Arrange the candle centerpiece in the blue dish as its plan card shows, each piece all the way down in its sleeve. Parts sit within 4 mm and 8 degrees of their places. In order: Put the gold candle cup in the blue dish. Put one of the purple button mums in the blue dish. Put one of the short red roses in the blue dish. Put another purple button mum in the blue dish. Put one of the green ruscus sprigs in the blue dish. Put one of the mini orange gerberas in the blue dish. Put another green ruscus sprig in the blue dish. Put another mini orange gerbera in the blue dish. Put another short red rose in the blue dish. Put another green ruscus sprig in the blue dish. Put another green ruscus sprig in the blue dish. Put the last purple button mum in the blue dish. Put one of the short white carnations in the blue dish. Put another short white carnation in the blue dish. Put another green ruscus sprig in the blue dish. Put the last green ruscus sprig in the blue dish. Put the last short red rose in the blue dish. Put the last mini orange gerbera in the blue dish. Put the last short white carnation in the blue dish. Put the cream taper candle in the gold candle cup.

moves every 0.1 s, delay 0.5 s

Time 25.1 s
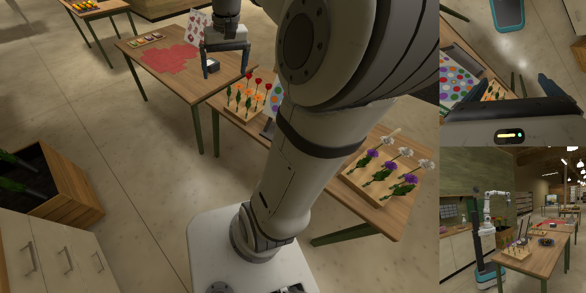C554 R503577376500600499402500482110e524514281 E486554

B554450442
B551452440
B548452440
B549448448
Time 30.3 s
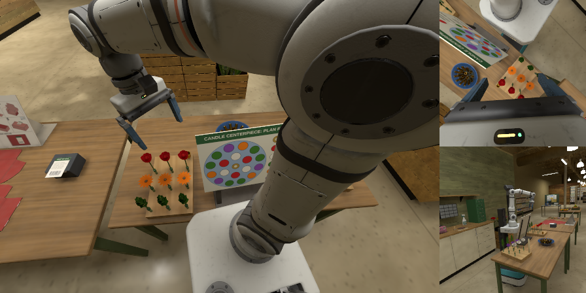C554 R462586324520597486436502423110e524513278 E486554

hold
hold
R498500498500499500500
B496500496
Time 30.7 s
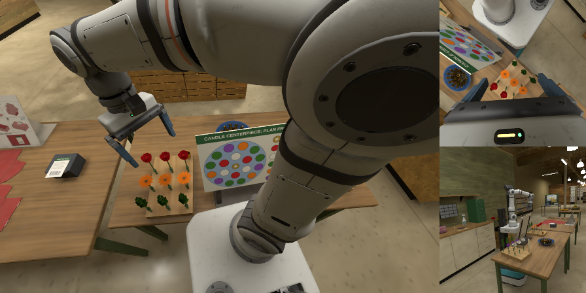C554 R458589314521597484439501421110e524513277 E486554

B490500496
B482500496
B474500496
B467500496
B461500496
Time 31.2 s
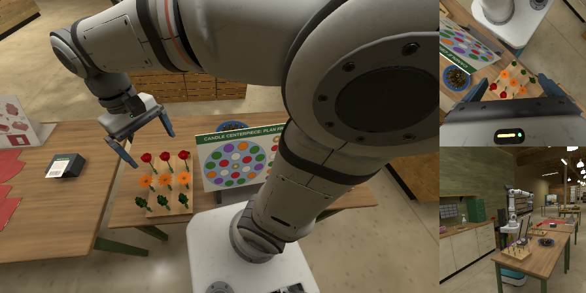C554 R457590313521597484439500421110e524513277 E486554

B455500496
B450500496
B446500496
B443501496
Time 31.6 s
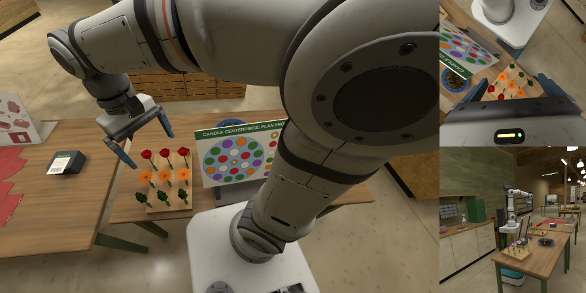C554 R457590313521597484439500421110e524513276 E486554

B442501496
B442501496
B443501496
B446501496
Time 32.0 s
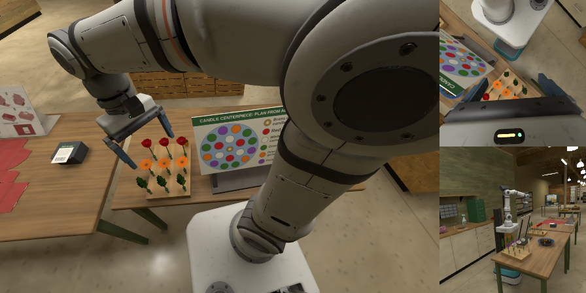C554 R457590313521597484439500421110e524513277 E486554

B449501497
B453501497
B459501497
B465501497
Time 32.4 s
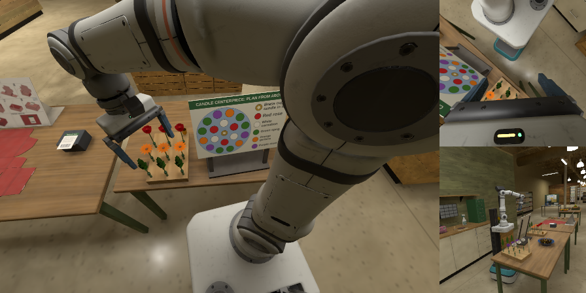C554 R457590313521597484439500421110e524513277 E486554

B472502497
B480502497
B488502497
B496502495
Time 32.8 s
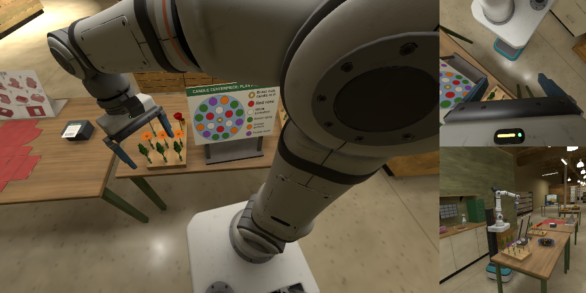C554 R457590313521597484439500421110e524513277 E486554

B502502484
B507502467
R501500502 B511501446
R501500502 B514501428
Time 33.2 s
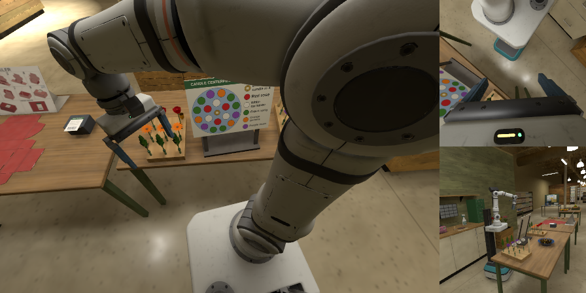C553 R457589313521597485439500421110e524513278 E486554

B515501413
B515501403
B515500401
R501500501 B512500410
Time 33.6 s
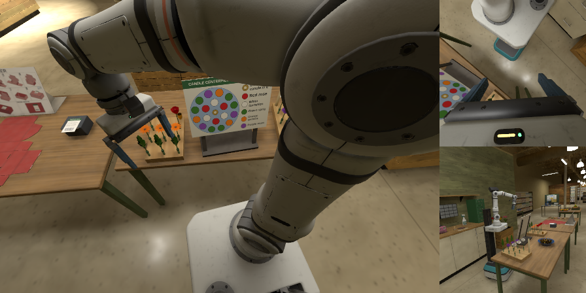C554 R457590313521597484439500421110e524513277 E486554

B508500428
B505499451
B507497472
R500500500 B513497483
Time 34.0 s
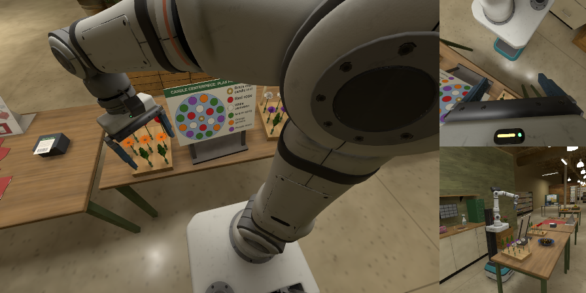C554 R457590313521597484439500421110e524513277 E486554

B523497490
B532497494
R499500502 B540498497
B546498499
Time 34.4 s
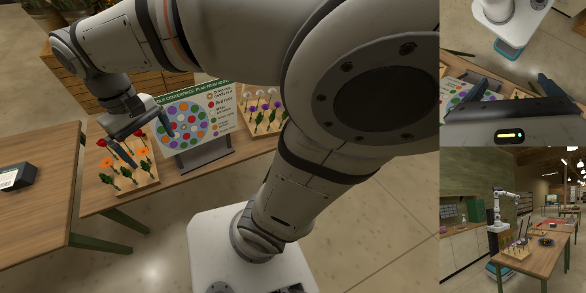C554 R458590313521597484439500421110e524513277 E486554

B550499501
B552499502
B552499502
B549499502
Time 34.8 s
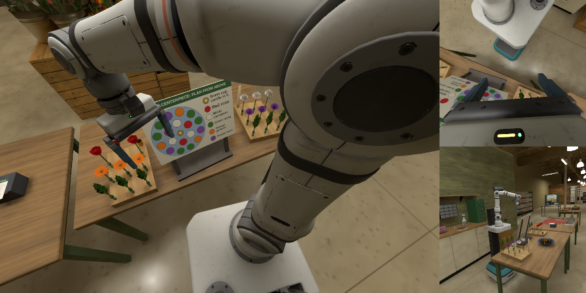C554 R457590313521597485439500421110e524513278 E486554

B544499502
R501500499 B537499502
B529499502
B519499502
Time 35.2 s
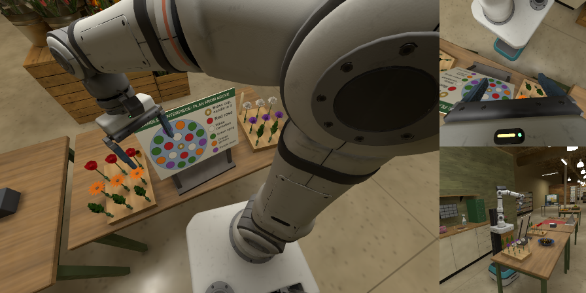C554 R457590313521597484439500421110e524513277 E486554

B509499504
B507499514
B512500531
R499500501 B520500552
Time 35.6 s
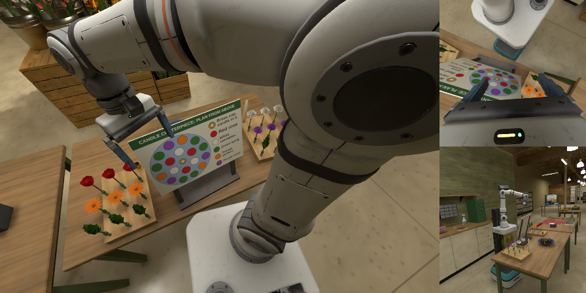C554 R457590313521597484439500421110e524513276 E486554

B526500571
R499500499500499500500 B530501588
B532502601
B530503602
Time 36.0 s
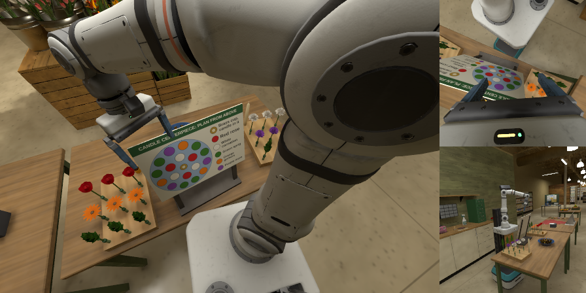C554 R457590313521597484439500421110e524513277 E486554

B525503593
B517503578
B509505551
R499500501
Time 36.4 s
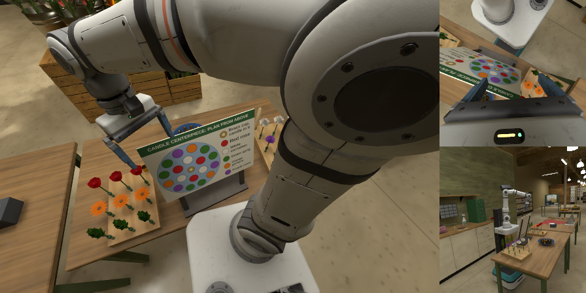C554 R457590313521597484439500420110e524513277 E486554

hold
hold
R501500500500501500500
hold
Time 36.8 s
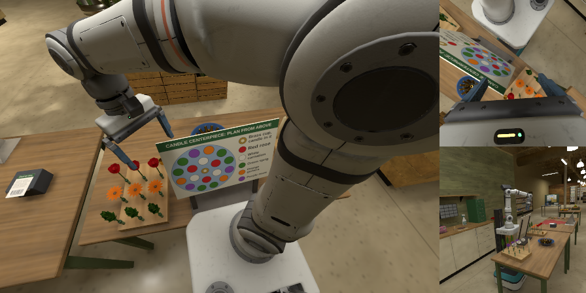C554 R457590313521597485440500420110e523513277 E486554

hold
hold
hold
hold
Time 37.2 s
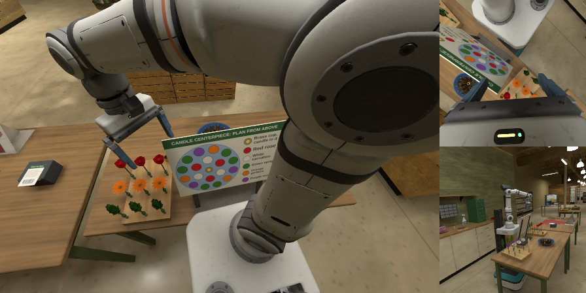C554 R457589313521597485440500420110e524513277 E486554

hold
R498505507 B500500500
R495511515500499501460
R491518528499496502460
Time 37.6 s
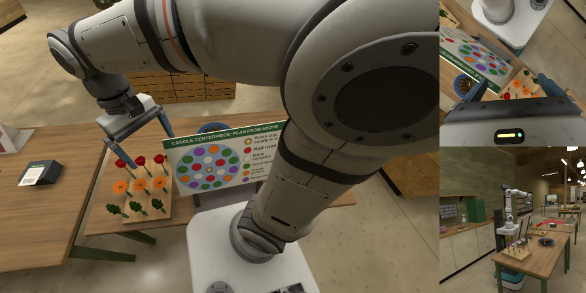C554 R457590313521597484439500421110e524513277 E486554

R489521538498493504460
R488523544497489507460
R488523543496485509460
R489522539497483511460
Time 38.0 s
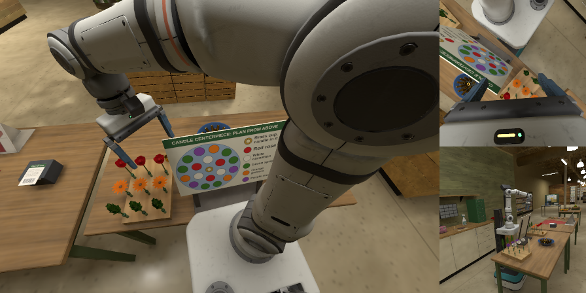C554 R457590314521597484439500421110e523513277 E486554

R490523536497483511463
R491524533498483511500
R492526531498483511500
R492528528498483512500
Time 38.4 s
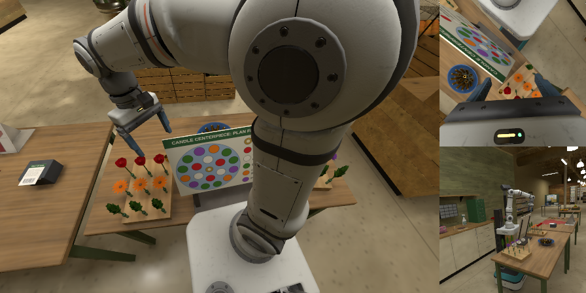C554 R453598327517597483447495416090e515514284 E486554

R492530527499483512500
R492532525500483511500
R493532524500483511500
R493533522500483511500
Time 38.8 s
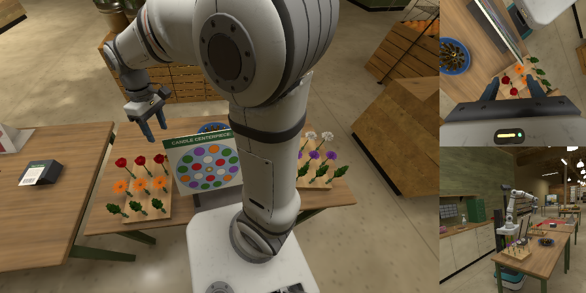C554 R449607342507598481469484406054e508517293 E486554

R493534521500483512500
R493536519501483512500
R493536518502483512500
R494536517502484512500
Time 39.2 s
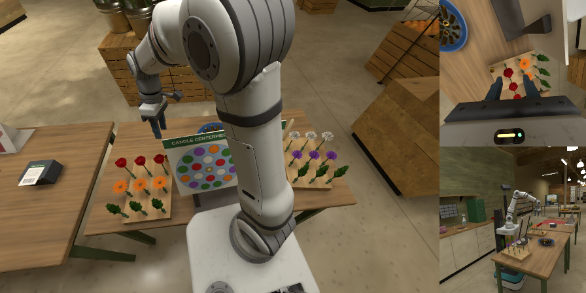C554 R446619353497598479495479402044e503520303 E486554

R494536517502484512500
R493538516503484512500
R492540514503484512500
R492545513503485512500
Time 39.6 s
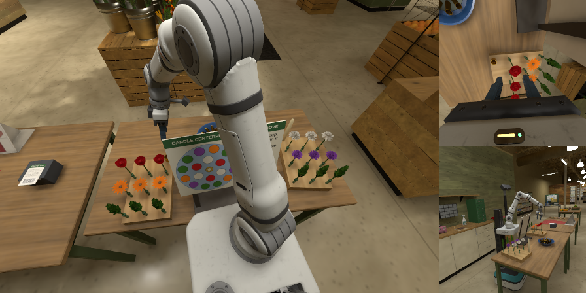C554 R443631360488596477519479404044e498526313 E486554

R492550513503487510500
R491551511503491507500
R490548507502495504500
R492537502502498502500
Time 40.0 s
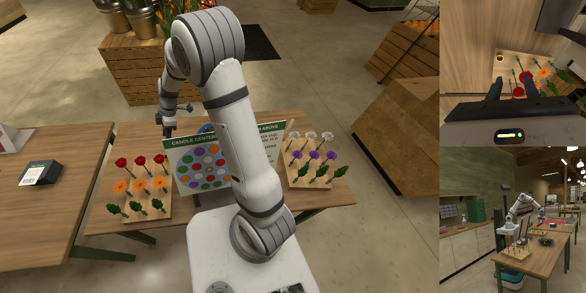C554 R440648368476594475546488412044e494533324 E486554

R494525499501499501500
R497513498
R498506499
hold
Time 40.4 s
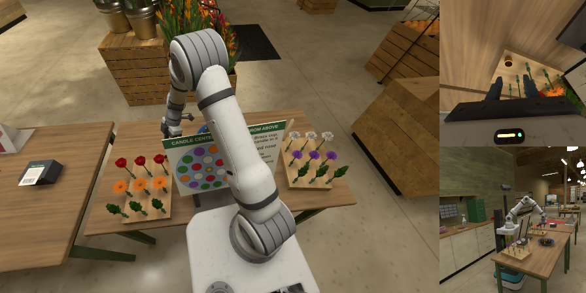C554 R437668373469591473562498422044e488545336 E486554

hold
hold
R499502499
R498505498
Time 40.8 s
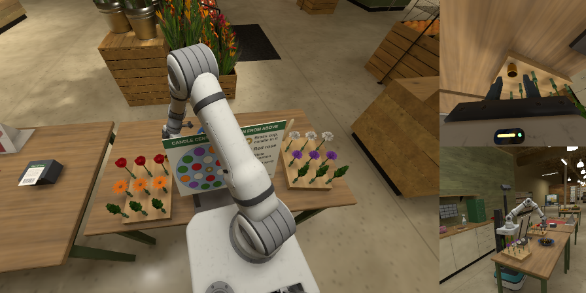C554 R434679373468591473564500423044e484552341 E486554

R495514496
R492521494500501500493
R490527492
R490527492
R492521493
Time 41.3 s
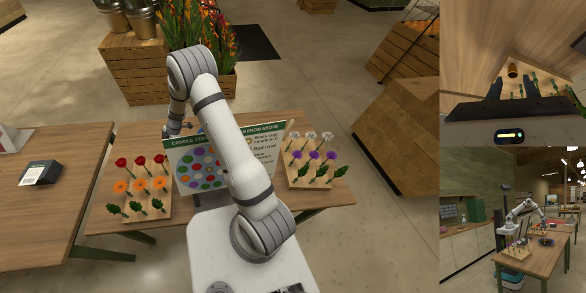C554 R434680373468591473564500423044e484553341 E486554

R494514495500500500493
R498507498
R500502499500500500493
hold
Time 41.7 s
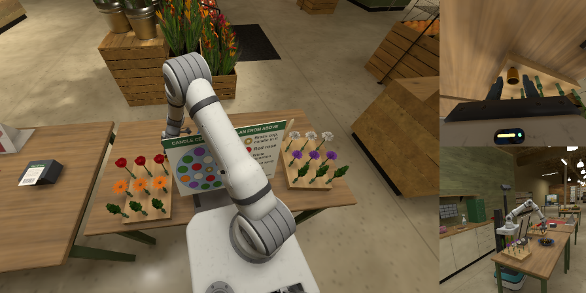C554 R431689371467591473563500422038e480557343 E486554

hold
hold
R500500500500500500493
R500498500500500500504
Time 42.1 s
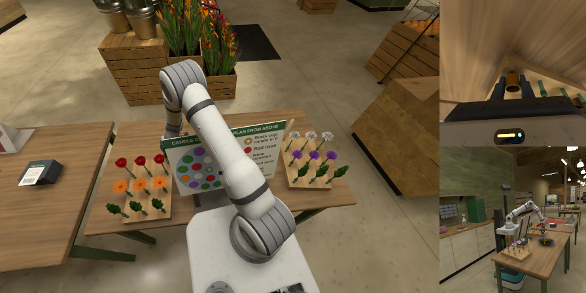C554 R429694369468591473563500423030e477562344 E486554

R500490500
R500480500
R501469500
R504464502
R516467510500501500500
R529475519500502500500
R541483527500504500500
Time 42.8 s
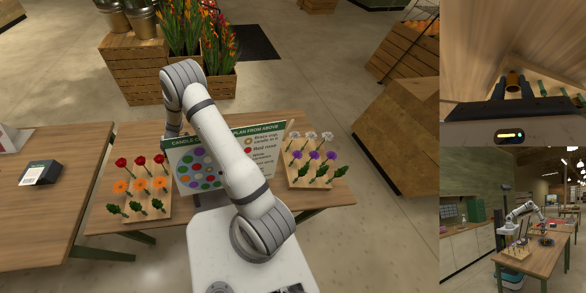C554 R429693369468591473563500422029e477561344 E486554

R546486531500505500500
R549489532500506500500
R549490533500507500500
R549491533500508500500
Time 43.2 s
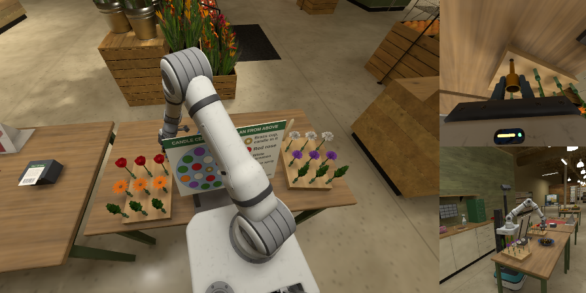C554 R431680371467591474563500422029e482552340 E486554

R549492533500508500500
R549492533500507500500
R550493533500507500500
R550494533500506500500
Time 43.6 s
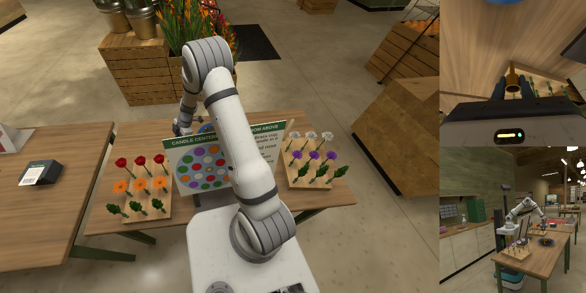C554 R446675380466591475559500419029e494549343 E486554

R549497532500506500500
R542502528
R533507523
R519513513
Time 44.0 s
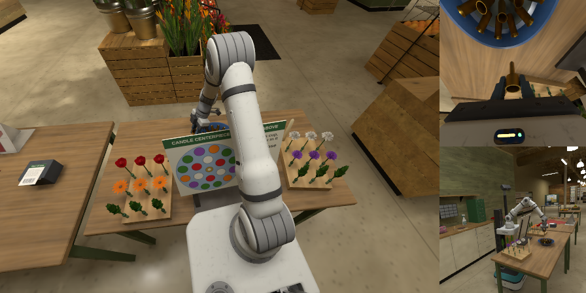C554 R468671395463590479548500413029e507548348 E486554

R508515506
R501512500500501500500
R499506500
hold
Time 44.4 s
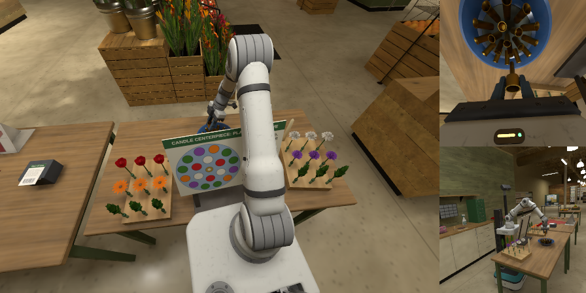C554 R487670408461590482542500409029e518551353 E486554

hold
hold
hold
R500503501500500499500
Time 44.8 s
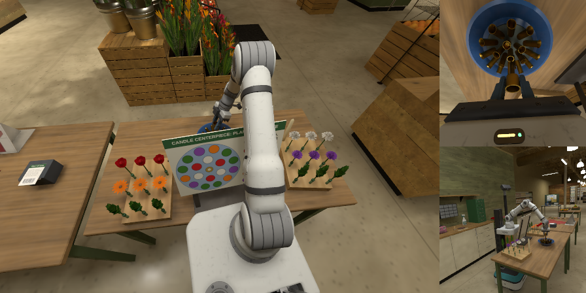C554 R492675412461590482542500409029e520556356 E486554

R499507502
R499510502501500499500
R500512501
R500518499
R500522499
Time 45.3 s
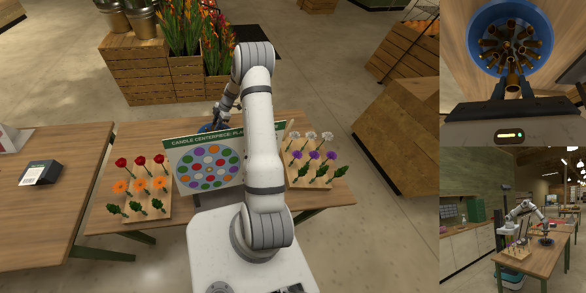C554 R492676412461590482541500409029e520556357 E486554

R500520500
R501514500
R501507500
hold
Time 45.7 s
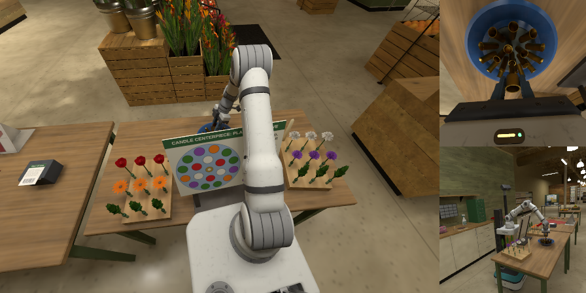C554 R492680412462591483541500409029e520558358 E486554

hold
R500501500500500500512
hold
hold
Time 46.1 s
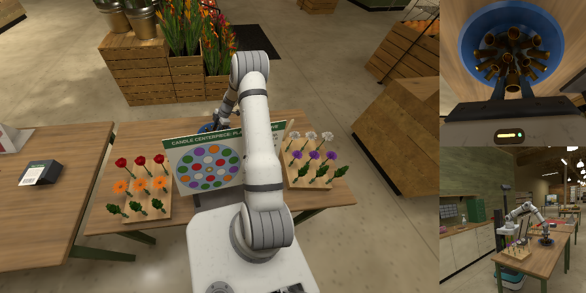C554 R492687412462591483541500409029e519563361 E486554

hold
hold
hold
R502495500
R505487502
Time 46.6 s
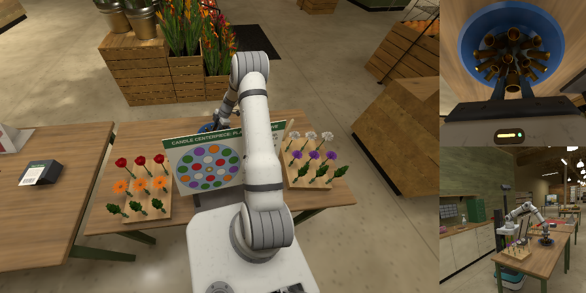C554 R492688412462591483541501409033e519564362 E486554

R510478503
R515472503
R524472497500501499519
R536475487499502499500
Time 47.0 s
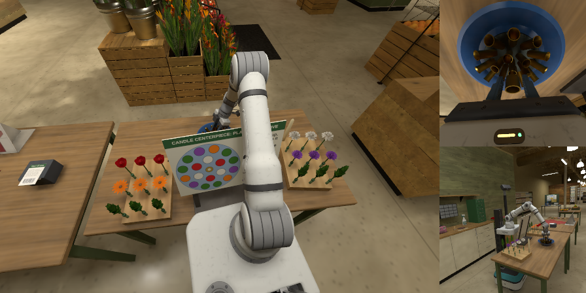C554 R492688412462591483541500409041e519564362 E486554

R546479479499505498500
R551482475499508497500
R551485474500511496500
R551486473500513495500
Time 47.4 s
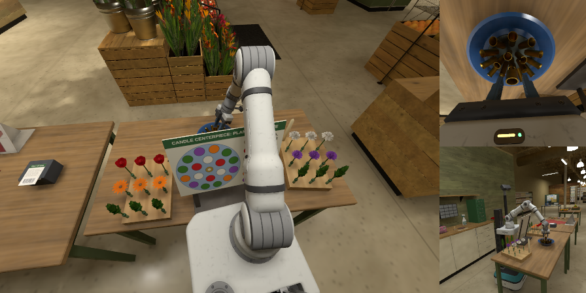C554 R496679413462591483541501409041e522559359 E486554

R551487473499514495500
R551487472499515495500
R551488473500515496500
R551487473500515496500
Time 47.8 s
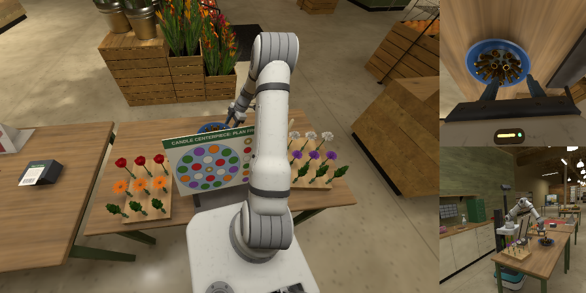C554 R515671405463592486533499406060e531549352 E486554

R551488472500514496500
R551488472500514496500
R551488473500515497500
R551488473500515497500
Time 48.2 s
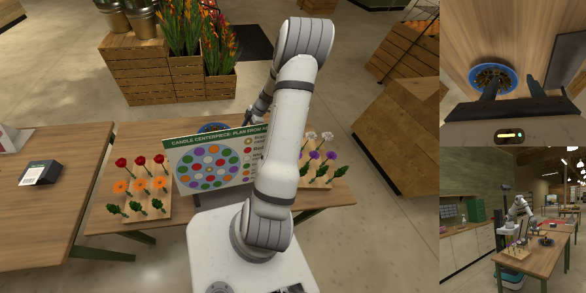C554 R535666394467594493513497401060e540540342 E486554

R551488473500514497500
R551489472501514497500
R552490473501512498500
R552491472500510499500
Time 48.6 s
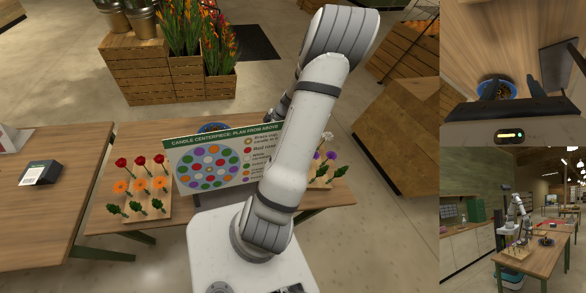C554 R553661385470595499496498400060e549533331 E486554

R549494474500507499500
R544499476
R532505482500501499500
R517510491
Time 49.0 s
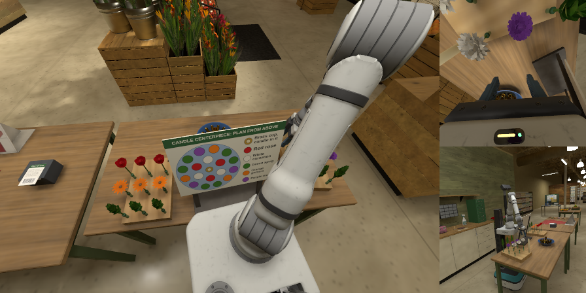C554 R576656372474596507473500404060e556528320 E486554

R504511498
R499507501
R499504500
R500501500
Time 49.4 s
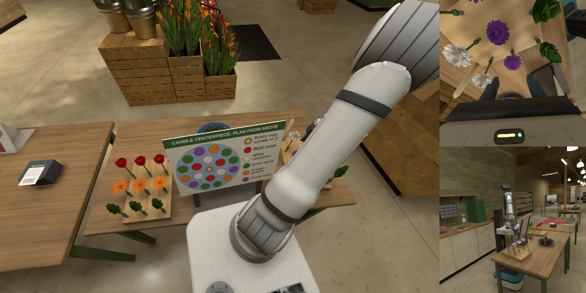C554 R594654362475596510465500406060e564528313 E486554

hold
hold
hold
R499502501
